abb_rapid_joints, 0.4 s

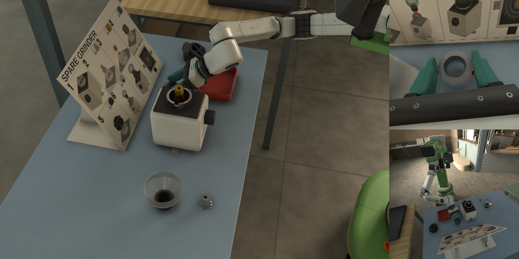R joints 27 60 -76 95 -153 62 42, 946 254 68, 73 31 -61, 39 -92 0, 58. Torso joints 312. Camera 424 1096 981, 30 -58 -75, -89 -46 0
MoveAbsJ [26.8,60.2,-76.2,94.7,-152.5,62.5,41.7], vmax, fine, tool0;
g_MoveTo 57.5;
Set_torso [311.6];

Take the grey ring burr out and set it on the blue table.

MoveAbsJ [27.0,57.9,-77.4,93.7,-155.5,61.0,42.4], vmax, fine, tool0;
g_MoveTo 71.5;
